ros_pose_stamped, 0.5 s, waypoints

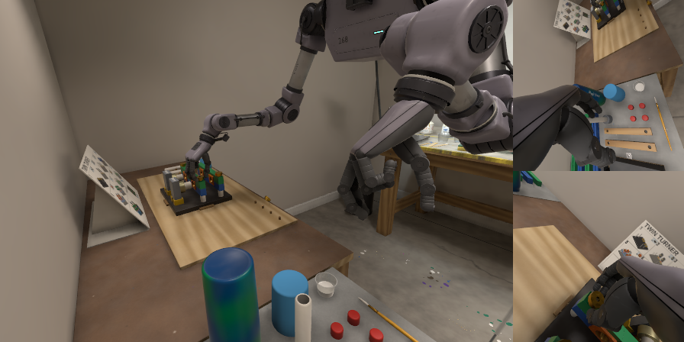R 483 -399 140, -1 -2 -100, 98 21 -1, 32, tips 15 24 124, 23 71 125, 5 70 125, -11 40 66, -27 37 59. L 450 342 298, 4 37 -93, -52 80 30, 65, tips 15 -7 125, 24 -86 125, 5 -87 125, -11 -40 66, -27 -37 60. Base. Camera 772 510 466, -49 -81 -32, -84 53 -5
right_pose: {position: {x: 0.4831, y: -0.3987, z: 0.1396}, orientation: {x: 0.630, y: 0.776, z: -0.009, w: 0.003}}
right_gripper: {position: 0.0315}
right_thumb: {thumb_x: 0.0145, thumb_y: 0.0237, thumb_z: 0.1240}
right_index: {index_x: 0.0226, index_y: 0.0707, index_z: 0.1254}
right_middle: {middle_x: 0.0050, middle_y: 0.0698, middle_z: 0.1252}
right_ring: {ring_x: -0.0113, ring_y: 0.0398, ring_z: 0.0659}
right_little: {little_x: -0.0270, little_y: 0.0374, little_z: 0.0593}
left_pose: {position: {x: 0.4496, y: 0.3424, z: 0.2978}, orientation: {x: -0.261, y: 0.946, z: 0.178, w: 0.072}}
left_gripper: {position: 0.0647}
left_thumb: {thumb_x: 0.0152, thumb_y: -0.0071, thumb_z: 0.1246}
left_index: {index_x: 0.0241, index_y: -0.0865, index_z: 0.1253}
left_middle: {middle_x: 0.0050, middle_y: -0.0873, middle_z: 0.1251}
left_ring: {ring_x: -0.0113, ring_y: -0.0403, ring_z: 0.0660}
left_little: {little_x: -0.0270, little_y: -0.0375, little_z: 0.0595}
base: {forward: 0.0000, left: 0.0000, turn_left: 0.000}

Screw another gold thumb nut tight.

right_pose: {position: {x: 0.4833, y: -0.3987, z: 0.1406}, orientation: {x: 0.161, y: 0.987, z: -0.002, w: 0.001}}
right_gripper: {position: 0.0318}
right_thumb: {thumb_x: 0.0147, thumb_y: 0.0242, thumb_z: 0.1242}
right_index: {index_x: 0.0225, index_y: 0.0708, index_z: 0.1254}
right_middle: {middle_x: 0.0050, middle_y: 0.0696, middle_z: 0.1253}
right_ring: {ring_x: -0.0115, ring_y: 0.0398, ring_z: 0.0653}
right_little: {little_x: -0.0273, little_y: 0.0375, little_z: 0.0591}
left_pose: {position: {x: 0.4499, y: 0.3428, z: 0.2977}, orientation: {x: -0.261, y: 0.946, z: 0.179, w: 0.072}}
left_gripper: {position: 0.0648}
left_thumb: {thumb_x: 0.0153, thumb_y: -0.0071, thumb_z: 0.1245}
left_index: {index_x: 0.0245, index_y: -0.0863, index_z: 0.1256}
left_middle: {middle_x: 0.0050, middle_y: -0.0878, middle_z: 0.1252}
left_ring: {ring_x: -0.0113, ring_y: -0.0403, ring_z: 0.0653}
left_little: {little_x: -0.0271, little_y: -0.0372, little_z: 0.0598}
